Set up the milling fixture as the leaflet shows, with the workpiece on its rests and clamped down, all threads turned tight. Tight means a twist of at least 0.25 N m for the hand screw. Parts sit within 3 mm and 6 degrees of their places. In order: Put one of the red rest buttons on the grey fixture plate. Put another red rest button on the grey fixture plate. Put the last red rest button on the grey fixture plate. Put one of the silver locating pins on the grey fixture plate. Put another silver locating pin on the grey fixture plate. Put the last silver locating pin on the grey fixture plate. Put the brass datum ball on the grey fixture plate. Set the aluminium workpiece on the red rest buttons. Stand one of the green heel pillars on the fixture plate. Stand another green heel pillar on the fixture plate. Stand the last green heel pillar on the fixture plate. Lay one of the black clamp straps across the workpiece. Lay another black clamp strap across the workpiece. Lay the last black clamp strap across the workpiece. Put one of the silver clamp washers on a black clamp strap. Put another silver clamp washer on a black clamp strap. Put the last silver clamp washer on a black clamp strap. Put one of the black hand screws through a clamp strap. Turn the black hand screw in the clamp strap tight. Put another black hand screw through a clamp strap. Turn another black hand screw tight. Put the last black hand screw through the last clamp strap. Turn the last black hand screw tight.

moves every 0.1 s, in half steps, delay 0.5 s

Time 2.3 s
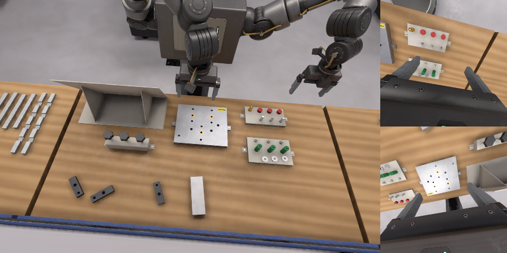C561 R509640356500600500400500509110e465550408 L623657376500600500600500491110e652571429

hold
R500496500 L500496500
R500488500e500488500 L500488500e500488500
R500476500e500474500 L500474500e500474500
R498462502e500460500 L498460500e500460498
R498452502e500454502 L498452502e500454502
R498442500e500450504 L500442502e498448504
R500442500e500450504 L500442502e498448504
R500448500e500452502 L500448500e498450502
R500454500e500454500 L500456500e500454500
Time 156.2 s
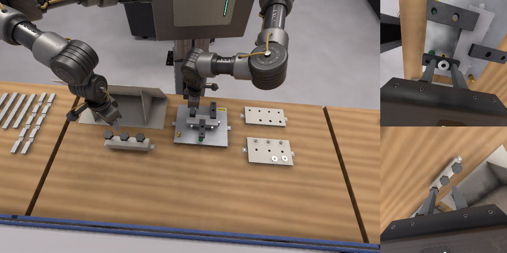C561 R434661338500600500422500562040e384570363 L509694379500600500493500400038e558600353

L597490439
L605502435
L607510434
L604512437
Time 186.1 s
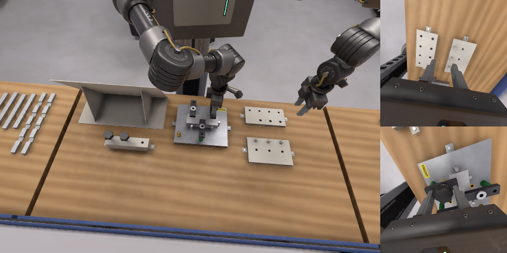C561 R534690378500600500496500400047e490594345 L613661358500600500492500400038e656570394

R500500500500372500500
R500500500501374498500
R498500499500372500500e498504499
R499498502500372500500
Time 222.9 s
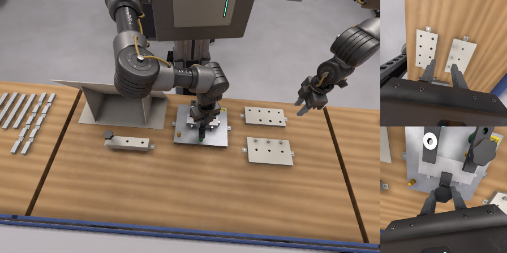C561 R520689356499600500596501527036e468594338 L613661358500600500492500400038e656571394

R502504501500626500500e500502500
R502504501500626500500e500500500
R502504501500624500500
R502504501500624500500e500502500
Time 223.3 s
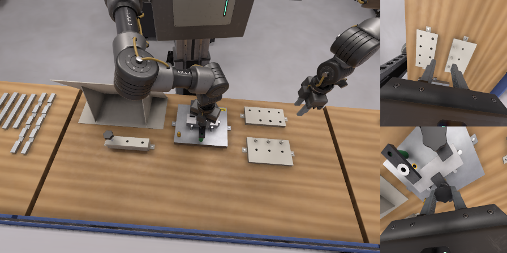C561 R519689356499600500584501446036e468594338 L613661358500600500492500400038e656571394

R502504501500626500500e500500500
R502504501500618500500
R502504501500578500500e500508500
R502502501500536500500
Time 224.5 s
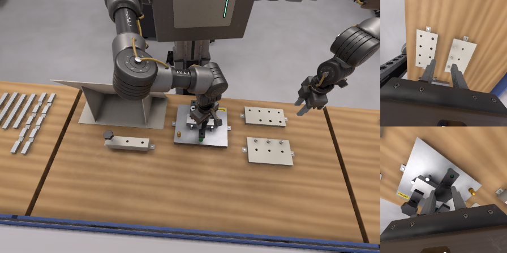C561 R519689356500600500426501432036e467595338 L613661358500600500492500400038e657571394

hold
R499498502500474500500
R500498500498428499500
R500500500498390499500
R500500500498374499500e510474501
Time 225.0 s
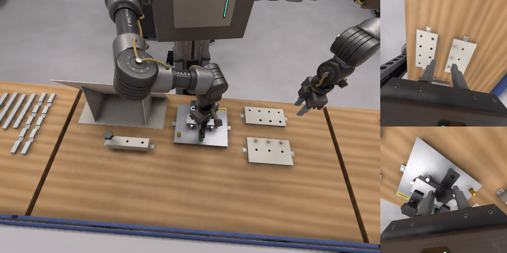C561 R520690356500600500426501432047e468595338 L613661358500600500492500400038e656571394

R500500500500372500500
R500498500500372500500
R500500500499372502500e518474502
R500500500500372500500
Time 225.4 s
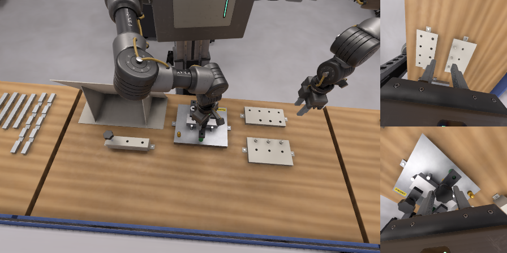C561 R520690356500600500441500419047e468594338 L613661358500600500492500400038e656571394

R500500500500372500500
R499498502500370500500e517472505
R499500502500370500500
R499500502500374500500e519470506
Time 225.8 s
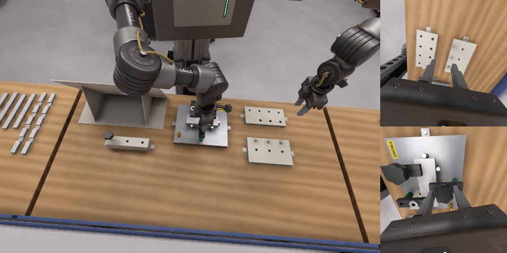C561 R520690356501600500512500401047e470590338 L613661358500600500492500400038e656571394

R500500500500372500500
R498498499500372500500e504490501
R498500499500372500500
R497500501501374498500e492504498
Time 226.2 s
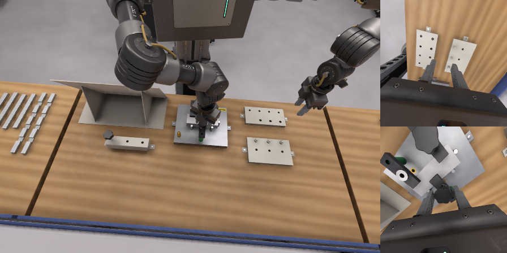C561 R520690356500600500590500456047e473584339 L613661358500600500492500400038e656571394

R500500500501374498500
R500500500500372500500e498508499
R500498500500372500500
R499500502500372500500e500502500
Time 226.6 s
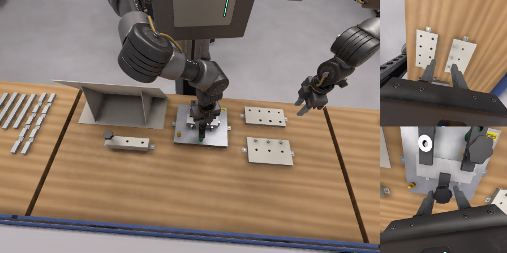C561 R520690356499600500592500540047e476580340 L613661358500600500492500400038e656571394

R498500499500372500500e498504499
R498500499500372500500
R499500497500372500500e498504499
R501500498500372500500
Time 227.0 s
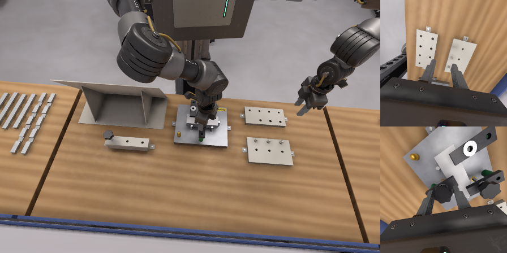C561 R520689356500600500529500596047e476580340 L613661358500600500492500400038e656571394

R500500500500398500483
R500498500500444500500
R499500502
hold
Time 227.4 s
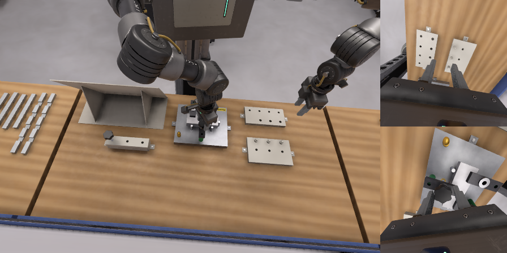C561 R520690356500600500445500583047e476580340 L613661358500600500492500400038e656571394

hold
hold
R502500501500524500500
R500500500500568500490
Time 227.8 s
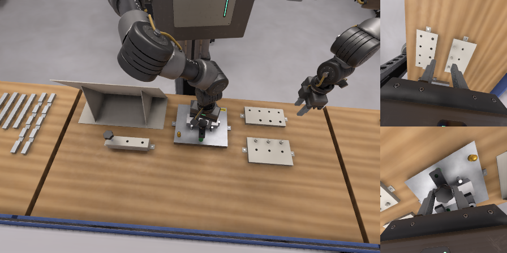C561 R520689356500600500405500531037e477579340 L613661358500600500492500400038e656571394

R500500500500604500500
R499500502500618500500
R499500502500622500500
R499500502500622500500
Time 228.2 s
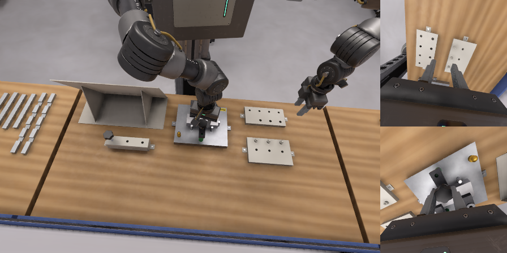C561 R520689356500600500405500530036e477579340 L613661358500600500492500400038e656571394

R501500503500622500500
R501500503500620500500
R501500503500620500500e492522498
R501500503500620500500
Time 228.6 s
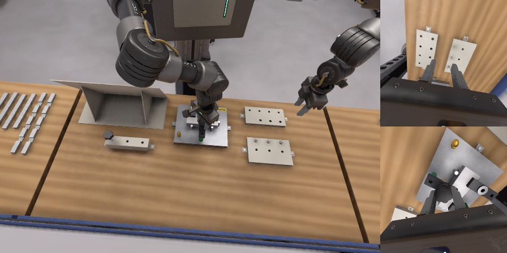C561 R520689356499600500445500584036e474583339 L613661358500600500492500400038e656571394

R501500503500620500500
R501500503500622500500
R501500503500622500500
R501500503500620500500e496512501
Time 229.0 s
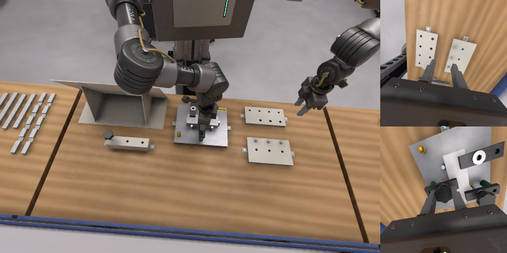C561 R520690356500600500525500597036e471588338 L613661358500600500492500400038e656571394

R501500503500620500500e504496501
R503500503500620500500
R503500503500622500500e502504501
R503500503500620500500e502498501
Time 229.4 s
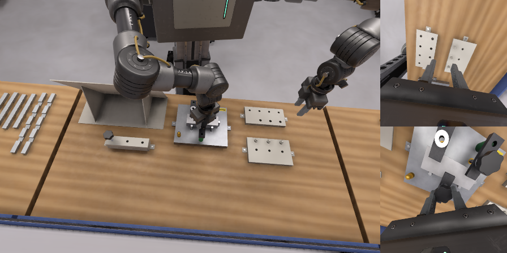C561 R520690356500600500588500547036e469593338 L613661358500600500492500400038e657571394

R503500503500620500500
R503500503500620500500e502504501
R503500503500622500500e506492500
R503500503500622500500
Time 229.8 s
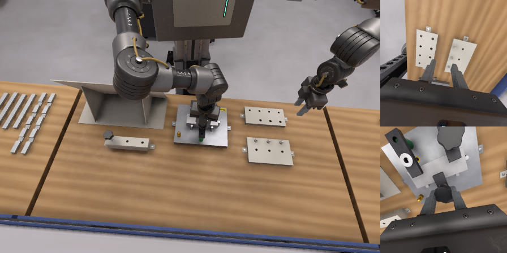C561 R519690356500600500595500468036e468595338 L613661358500600500492500400038e656571394

R504500501500620500500e502502501
R504500501500620500500e502500501
R504500501500620500500
R502500501500620500500e496514501
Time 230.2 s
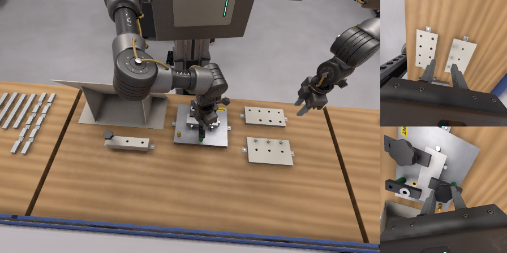C561 R519690356500600500541500409036e467595338 L613661358500600500492500400038e656571394

R502500501500594500500
R502500501500552500500
hold
hold
